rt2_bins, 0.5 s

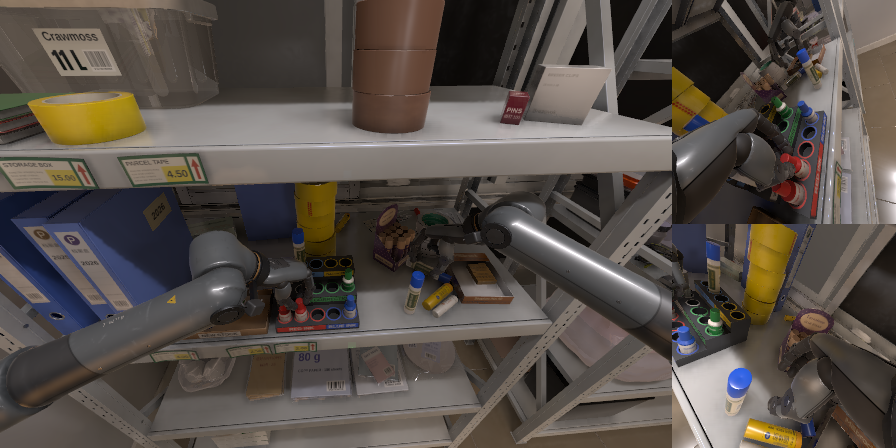R 585 -184 1105, -12 20 -97, 86 51 0, 41, tips 17 18 123, 26 75 125, 6 75 124, -13 40 66. L 485 105 1078, 3 -7 -100, -72 69 -8, 9, tips 16 -33 124, 25 -60 125, 6 -57 125, -14 -43 56. Base. Camera 138 5 1534, 81 4 -58, 5 -100 0

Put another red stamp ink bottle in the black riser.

0 119 125 138 186 160 113 140 128 128 128 128 128 128 128 129 129 128 128 128 127 128 132 128 128 128 205 128 133 129 128 123 129 128 122 129 128 128 129 128 128 128
